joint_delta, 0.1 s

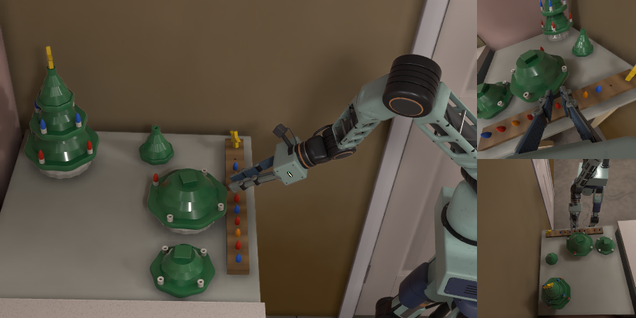R joints -27 40 -44 134 -34 -50 39, 585 -58 81, 80 5 -60, 6 -100 0, 19. Torso joints 418. Camera 434 1155 1269, 9 -73 -67, -98 -18 6

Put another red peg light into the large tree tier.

R495510504512514483489500
